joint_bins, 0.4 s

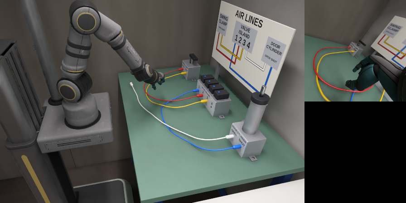R joints 27 12 34 138 -66 -27 50, 425 160 96, 8 33 -94, 83 50 24, 18, tips 13 18 105, 13 60 105, 6 37 63. Torso joints 577. Base. Camera 198 -746 655, 17 80 -58, 98 -21 0

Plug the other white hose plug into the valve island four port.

84 144 133 133 238 126 101 56 128 128 128 128 128 128 128 128 128 128 128 128 128
